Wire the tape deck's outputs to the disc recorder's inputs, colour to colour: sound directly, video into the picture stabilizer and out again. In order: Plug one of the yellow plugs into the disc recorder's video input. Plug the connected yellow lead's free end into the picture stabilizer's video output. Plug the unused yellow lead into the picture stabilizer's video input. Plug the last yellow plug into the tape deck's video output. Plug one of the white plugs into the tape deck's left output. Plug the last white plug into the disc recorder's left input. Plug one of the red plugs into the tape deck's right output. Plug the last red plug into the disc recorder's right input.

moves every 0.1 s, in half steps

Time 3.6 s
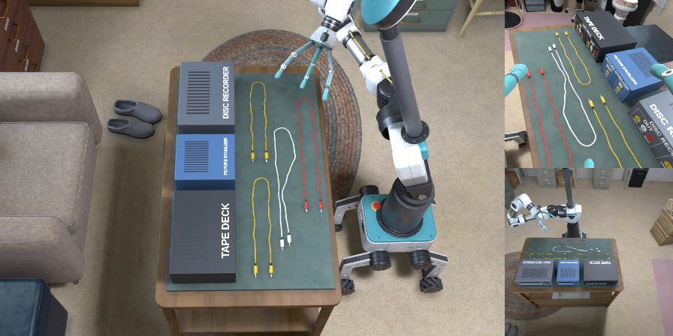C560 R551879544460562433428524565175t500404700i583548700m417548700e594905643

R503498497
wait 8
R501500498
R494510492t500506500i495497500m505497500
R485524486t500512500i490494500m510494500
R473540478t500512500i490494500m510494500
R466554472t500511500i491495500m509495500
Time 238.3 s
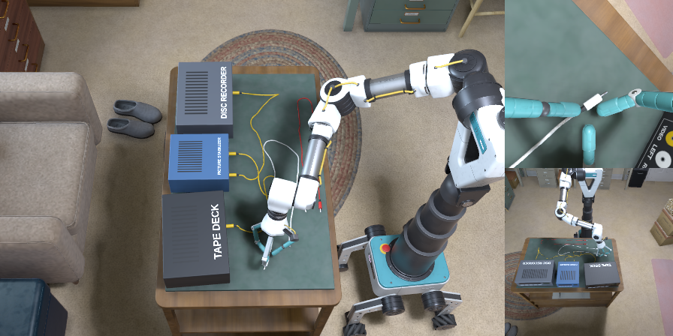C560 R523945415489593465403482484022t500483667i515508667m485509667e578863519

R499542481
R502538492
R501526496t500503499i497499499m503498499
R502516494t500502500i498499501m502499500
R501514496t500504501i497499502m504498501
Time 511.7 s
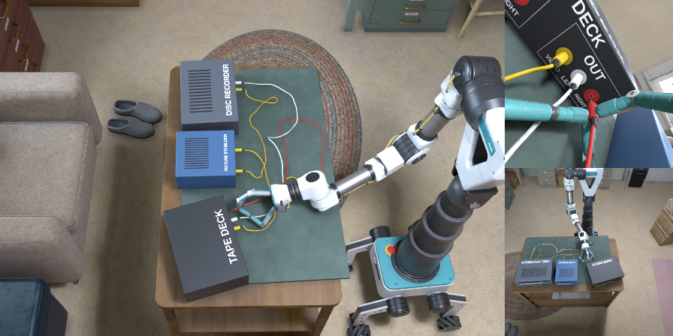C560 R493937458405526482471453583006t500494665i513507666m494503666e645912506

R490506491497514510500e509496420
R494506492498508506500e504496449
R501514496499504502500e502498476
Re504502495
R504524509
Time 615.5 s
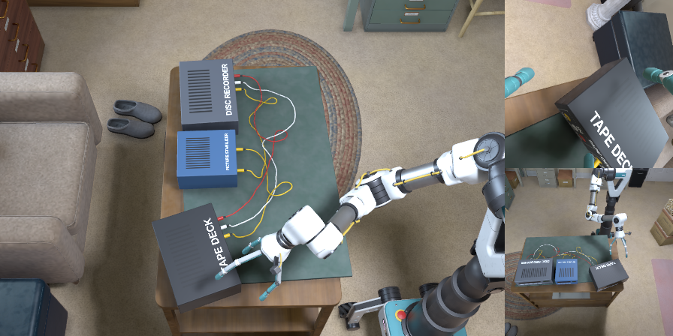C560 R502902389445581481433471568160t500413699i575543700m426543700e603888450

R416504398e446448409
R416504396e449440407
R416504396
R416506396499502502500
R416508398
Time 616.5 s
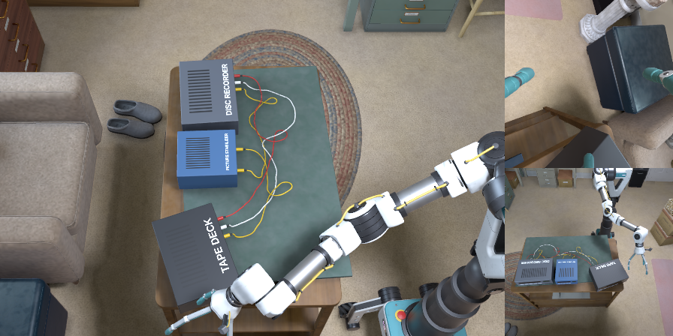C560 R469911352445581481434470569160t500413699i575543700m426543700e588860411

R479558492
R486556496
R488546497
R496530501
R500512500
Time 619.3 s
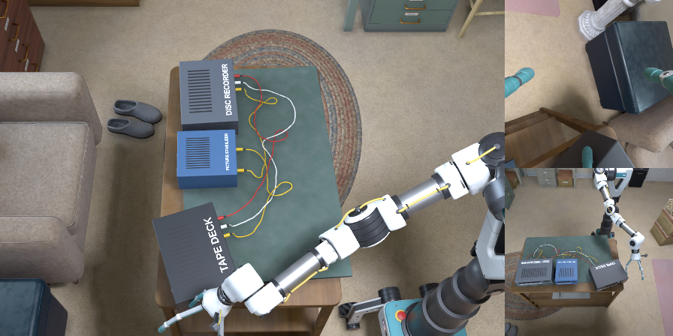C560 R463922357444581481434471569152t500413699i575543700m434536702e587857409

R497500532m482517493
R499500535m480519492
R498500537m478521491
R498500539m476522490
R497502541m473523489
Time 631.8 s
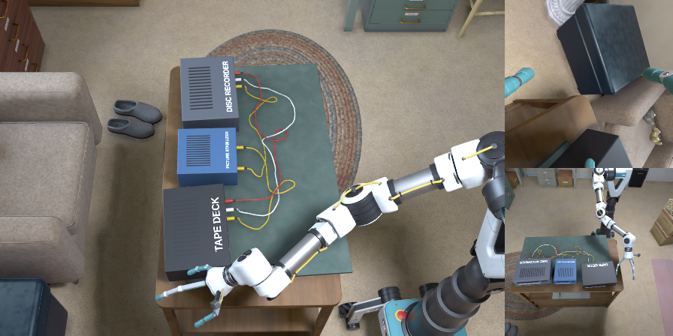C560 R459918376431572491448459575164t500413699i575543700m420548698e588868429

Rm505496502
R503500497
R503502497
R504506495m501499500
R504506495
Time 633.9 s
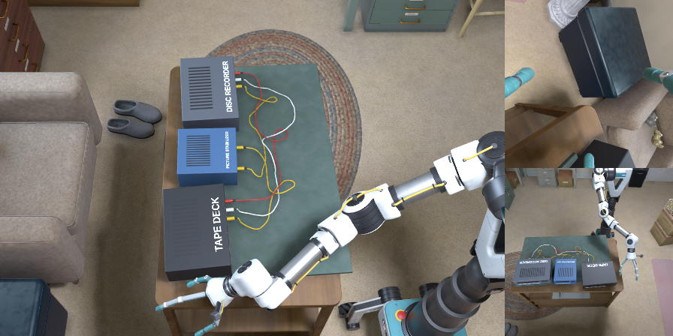C560 R459921369431572491448459575160t500413699i575543700m425543699e588866422

R514482495
R527464493
R545436487e500514539
R561416490e501516548
R580410503501502498500e506522562
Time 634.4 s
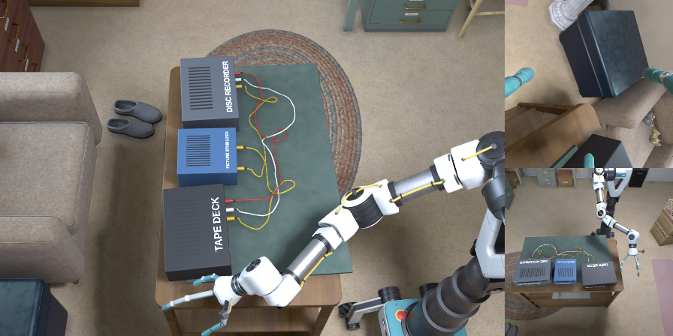C560 R466911367431571491448459575160t500413699i575543700m425543699e589869428

R597418524499502496500
R606442554500502494500
R608464577500502492500
R606484591501504490500
R606492597501504488500e540542596
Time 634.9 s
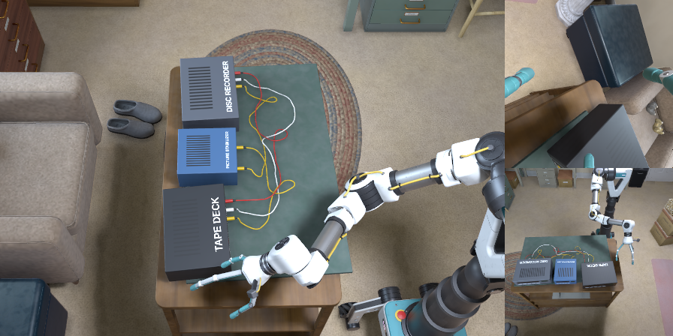C560 R487902380434575492448462576160t500413699i575543700m425543699e594878445

R604496599501504488500e545536595
R604498599501504488500e546530596
R603498601501504488500e551528593
R603500603501506488500e553524593
R598500605501506488500
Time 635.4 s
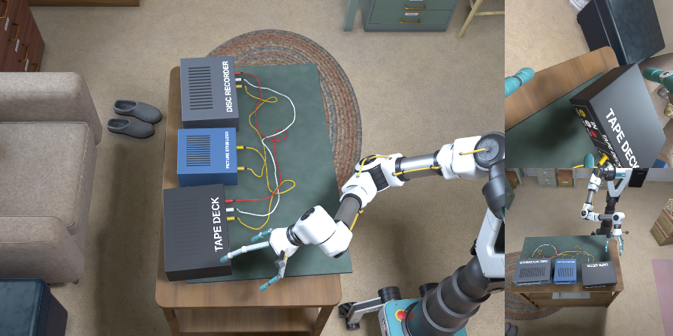C560 R508902401439579494447466578160t500413699i575543700m425543699e604885464

R595500607499504489500
R590502612501504490500
R587504615501504490500
R580506617501504490500e575494605
R575508620500502492500
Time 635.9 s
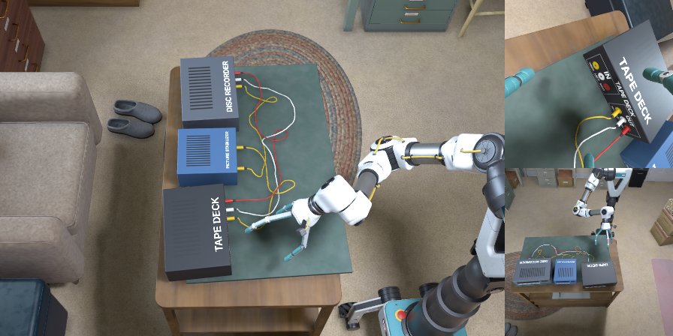C560 R526904424445583495447470580160t500413699i575543700m425543699e619888484

R568510622500502492500
R565510626500502492500
R558512628
R554514629502502494500e602450606
R549516632502502494500
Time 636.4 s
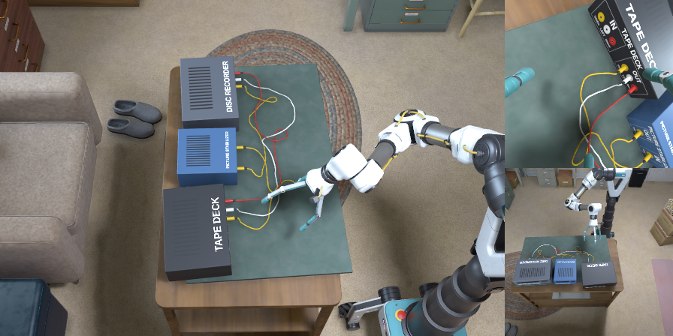C560 R538907448448585495447473580160t500413699i575543700m425543699e638882505

R547516633502502494500
R544516634501502496500
R542516634501502496500
R542516634501502496500
R542516634501502496500
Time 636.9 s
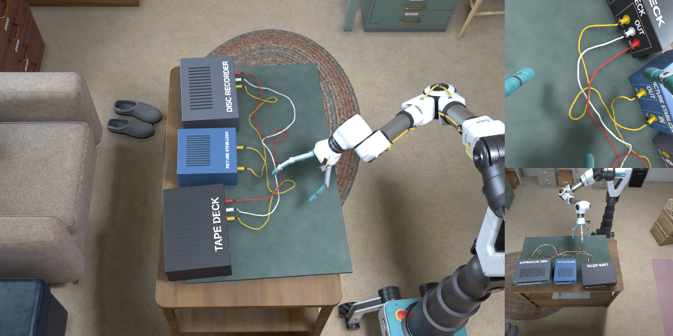C560 R548911478451587495447475581160t500413699i575543700m425543699e660869522

R542516634502502494500
R542516634
R542516634501502496500
R544516634501504496500
R544516636501504496500
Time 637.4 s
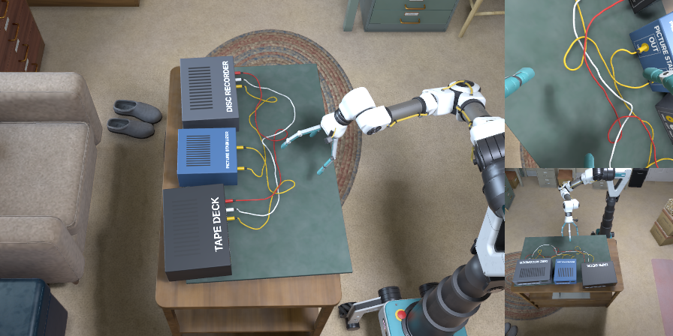C560 R556915506454589495447477582160t500413699i575543700m425543699e678867523

R544518636502504494500
R544518636
R544520634502502494500
R545522632e527490499
R545526632
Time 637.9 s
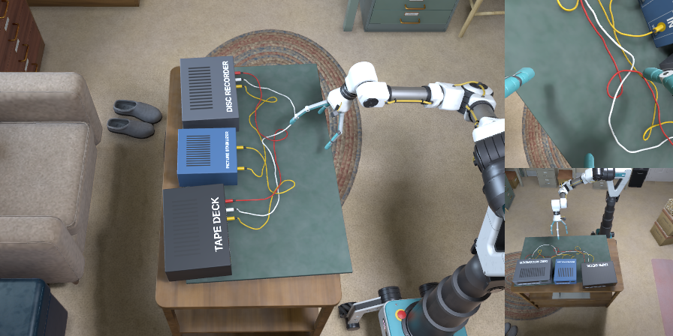C560 R565920534457590496447478582160t500413699i575543700m425543699e687867522

R545530632
R546536629502502499500
R544538622
R540538611
R534532590
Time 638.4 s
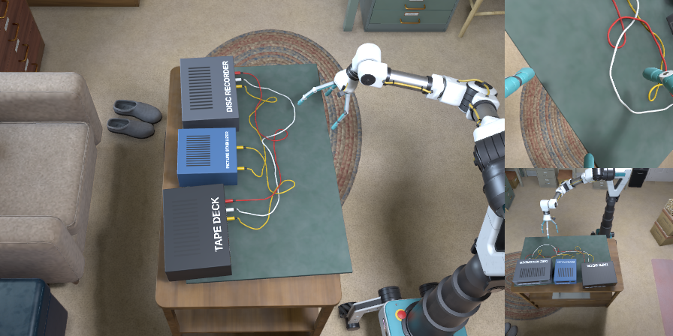C560 R574928559457590496448478582160t500413699i575543700m425543699e689866522

R525522567
R516512540
hold
hold
hold
hold
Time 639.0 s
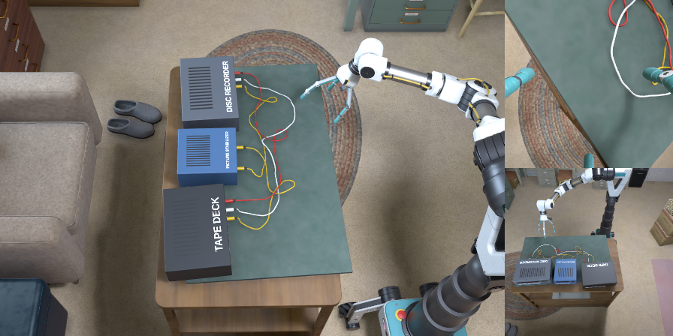C560 R577930566457590497448478582160t500413699i575543700m425543699e688866522

hold
hold
R501496496
R499498496
hold
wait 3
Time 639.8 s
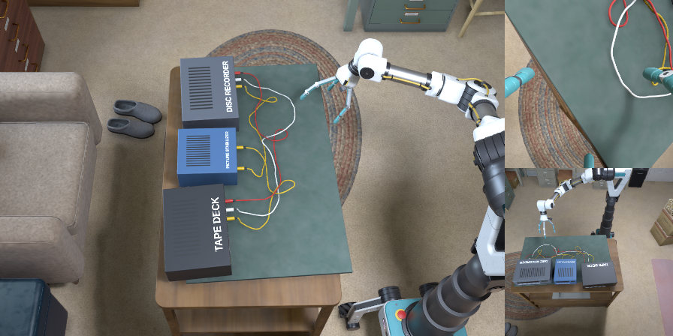C560 R576931566457590497448478582160t500413699i575543700m425543699e688866522

R502506499499500504500
R502516501499500510500
R501526502498500516500
R501532502498498522500e514530479
R501534502498498524500
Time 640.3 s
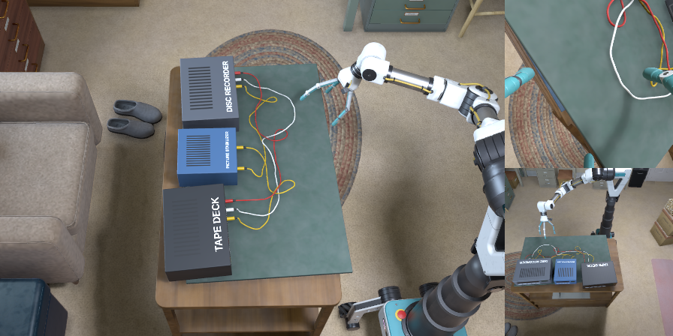C560 R576935567449586496450474582160t500413699i575543700m425543699e690869519

R503536503498500522500
R503532503499500520500
R501528502499500518500
R502518501
R500508500
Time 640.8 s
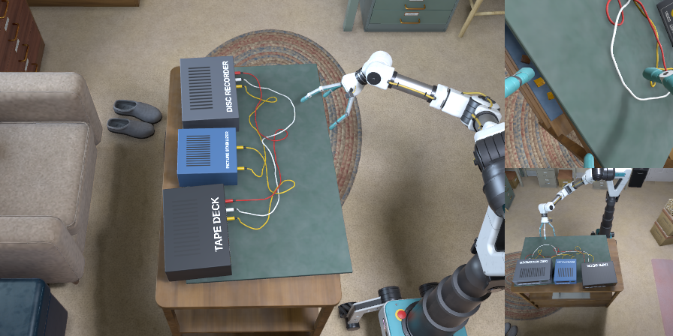C560 R575940568439579495453469583160t500413699i575543700m425543699e693875514

hold
hold
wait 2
R499498498
R495498496
R491496495
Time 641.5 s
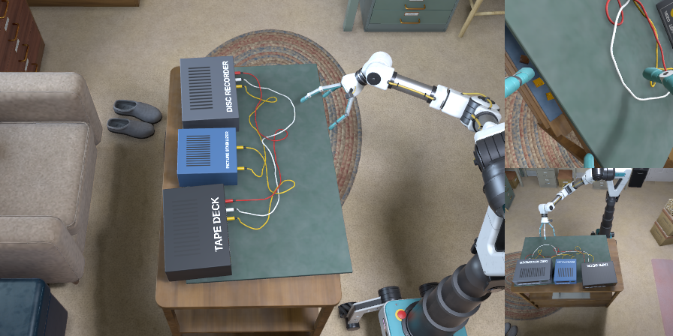C560 R575941568439579495453469583160t500413699i575543700m425543699e693876514

R488496497
R486496496
R485496496
R486496492t500501500
R484496489m503502501
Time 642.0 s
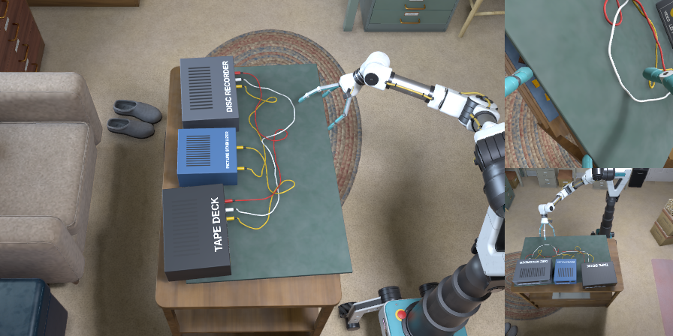C560 R573941568439579495453469583162t500412699i575543700m422542699e691876515

R483496487m504502501
R481496486t500503501m506502502
R479496486m507502502
R478496484m508502502
R474496482m510502502
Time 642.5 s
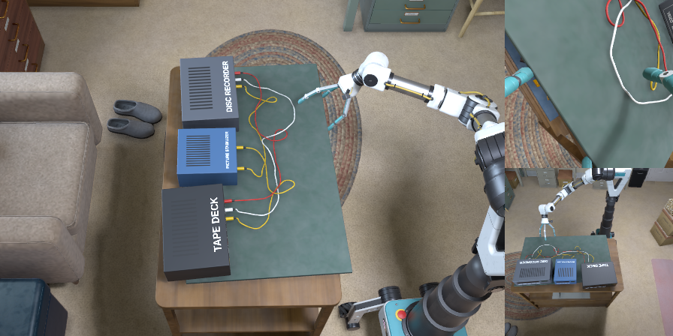C560 R573941567441580495452469582163t500413699i575543700m419543698e691875515

R472496480t500503501m512502502
R470496479m513502503
R468496479m515501503
R465496476m517501504
R463496475m519500504
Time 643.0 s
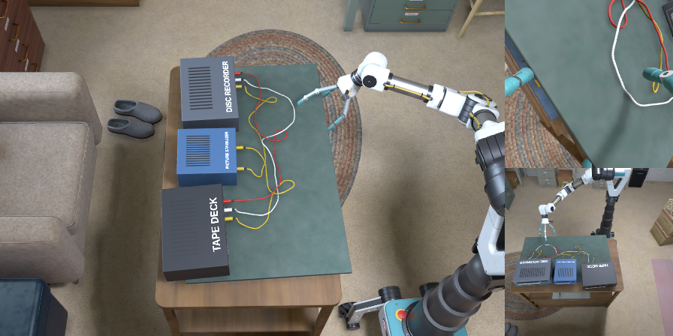C560 R572941566442581495451469581165t500414699i575543700m417544697e690875516

Rm522500505
Rm524499505
Rt500502502m526499506
Rm528499506
Rm530498506
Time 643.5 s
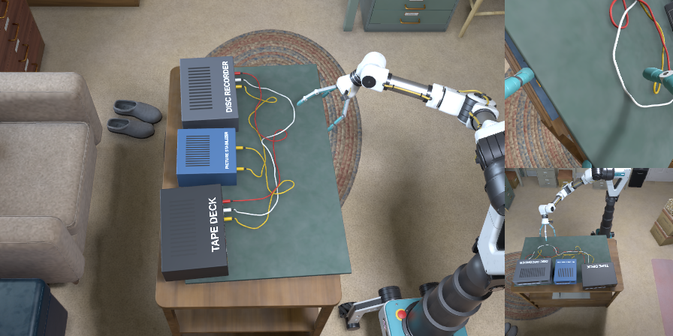C560 R572941565443582495450470581166t500414700i575543700m415545697e690875516

R495498496500500500500t500501501m532498506
Rm534497506
Rm536497506
Rt500501500m535497506
R490496491500498506500m535496506
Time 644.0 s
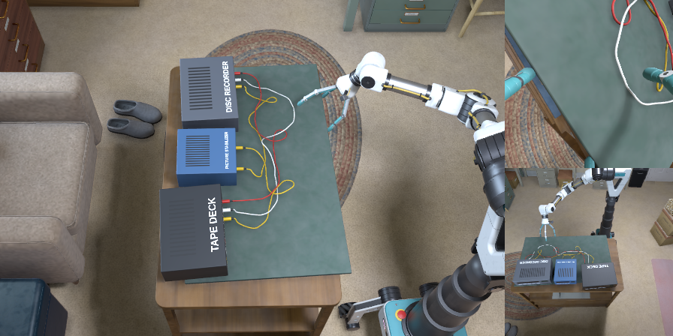C560 R573942566445583496450471582162t500414700i575543700m423546699e690874516

Rt500501499m534495505
Rt500501500i497498501m518494504
Rt500506501i491495502m514491503
Ri490495502m513491503
Ri495497501m512493503
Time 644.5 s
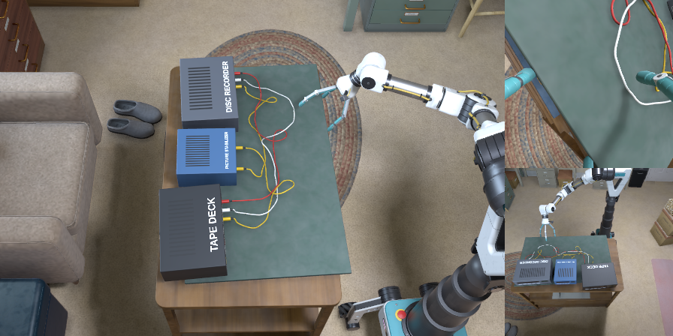C560 R573942566444583497450470581154t500415700i566538701m421544698e690874516

R489496493t500504501i501500500m511495503
Rt500503501i504502500m509496503
Rt500502500i505503499m508497502
Rt500502500m508498502
Rt500501500i503502499
Rm508499502
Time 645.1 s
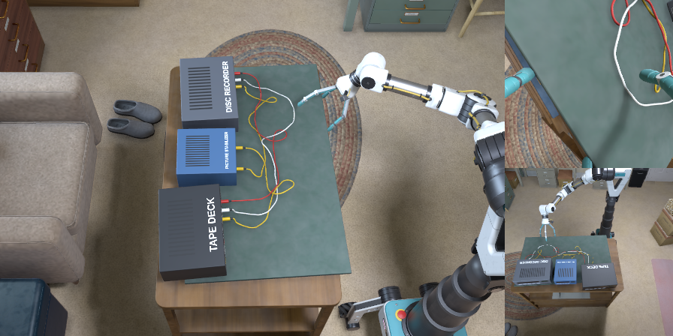C560 R572942566444583497450469581160t500414699i571541700m420543698e690874516

Ri502501499m507499502
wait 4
Rm507500502
Rt500501500
R493498494496500505500
R492498492494500513500
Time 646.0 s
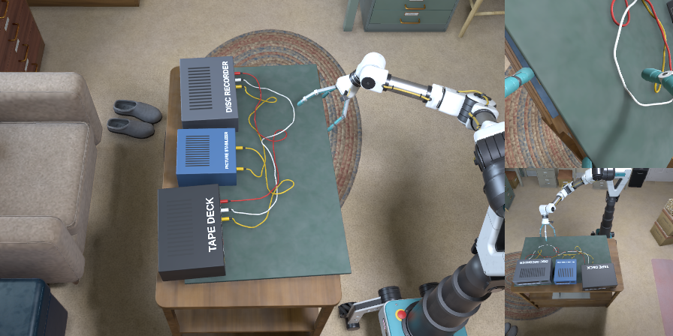C560 R572942566444583497450469581162t500413699i573542700m419543698e690874516

R491500489493500519500
R488500484i501501500
R482500483
R478500482
R474500481492500506500t500501501
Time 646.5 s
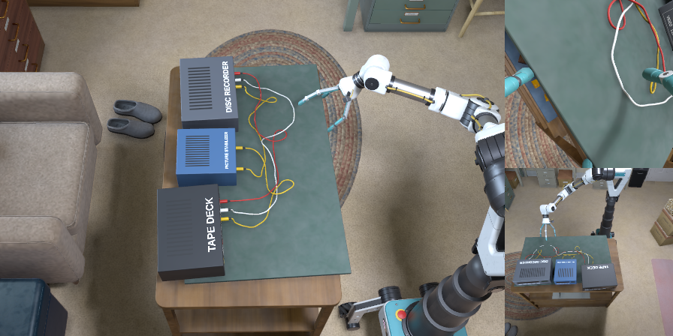C560 R573941565439579496452467581164t500414699i574543700m417545697e692877514

R473500478
R471500478
R469500475
R468500473
R466500472
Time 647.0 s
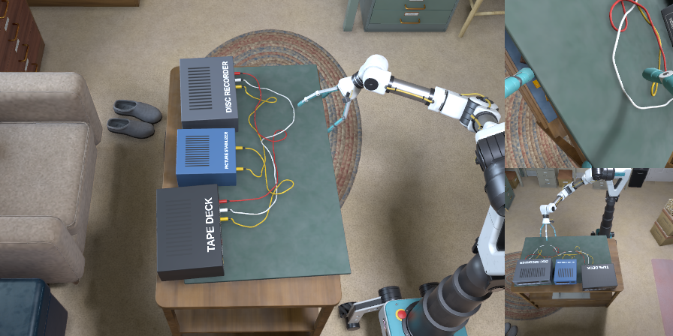C560 R572941564440580496450467580166t500414699i574543700m414546696e691876514

R463500469
R461500469
Ri499499500
R464500474t500504501i498498501m518494506
Rt500506502i497498501m520493507
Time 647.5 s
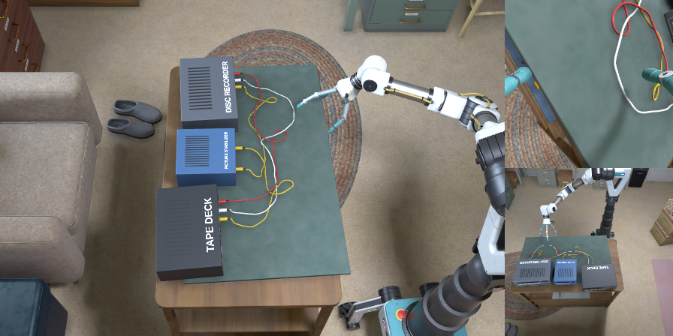C560 R571941562441581495449467580171t500412699i573542700m409548694e691876514

hold
Rt500504501m519494506
Ri501501500
hold
Rm519494507
Rt500503502
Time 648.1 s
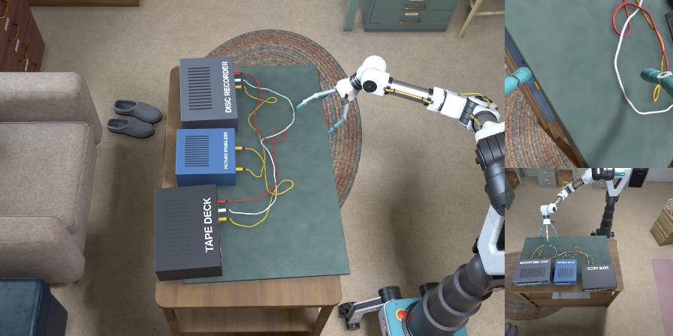C560 R571941562441581496449467579170t500412698i572542700m408548693e691876515

Ri501500500
Rm519495506
Rt500506502i498499500m521493507
Rt500510502i492496501m527490508
Rt500511503i491495502m528489509
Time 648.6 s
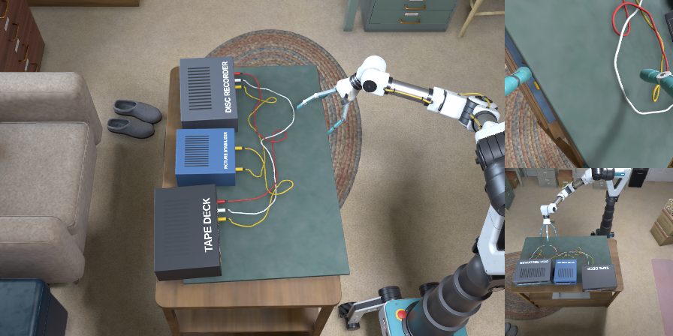C560 R571941562441581495449467579169t500412699i570540701m408548694e691876515

Rt500509502i496498501m526491508
Rt500507502i502501500m523492508
R466500480t500506502i504502499m522493507
Rt500505502i504502499m521493507
Rt500505502i504502499m520494507
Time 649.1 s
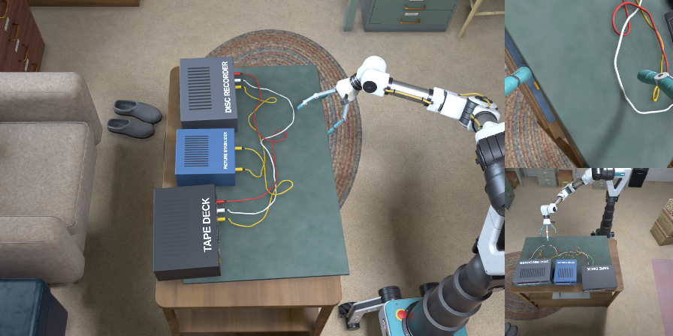C560 R571941562441581496449467580167t500411699i568539701m409547694e691876514

Rt500504501m519494506
Ri503502499
hold
Rm518495507
Rt500504502
hold
Ri501501500
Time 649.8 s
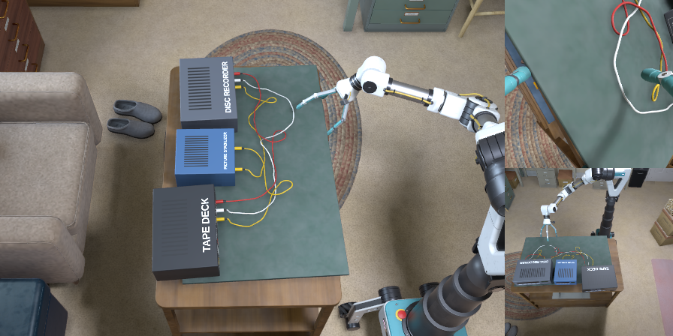C560 R571941562441581496449467580172t500410698i572542700m408547694e691876514

Rt500506501i499500500m520495506
Rt500508502i496498501m523493507
Rt500508502i495497501m524492507
Rt500507502i498499500m522493507
Rt500506502i501500500m521494507
Ri503501500m519495507
Rt500505502i503501500
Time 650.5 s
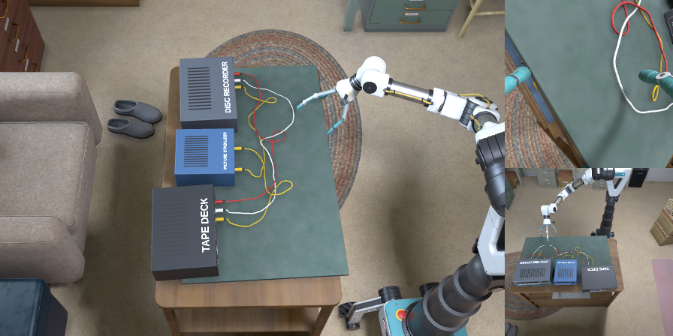C560 R571941562441581496450467580169t500410698i570540701m409547694e691877514

Rm519495506
Ri501501499m518495506
Rt500505502
Rm519495506
hold
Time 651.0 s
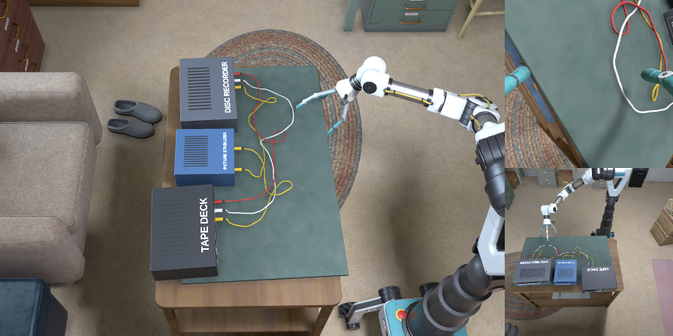C560 R571941562441581496450467580171t500410698i572542700m409547694e691877514

Rm518496506
Ri501500500
hold
hold
Ri500500501
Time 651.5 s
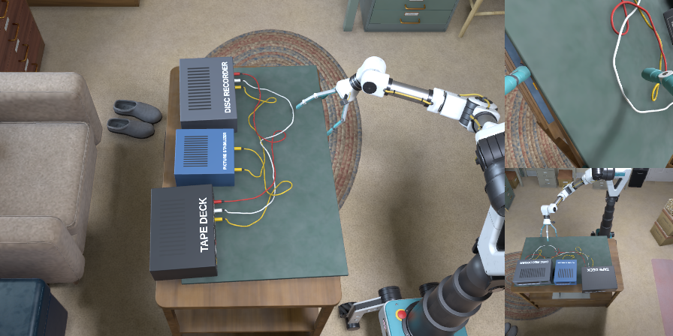C560 R571941562441581496450467580172t500410698i573542700m408547694e691877514

Rt500506502i498499501m520495507
Rt500508502i497499501m521494507
Rt500510503i494497501m524492508
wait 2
Rt500508502i501500500m522493507
Rt500507502i503502500m520494507
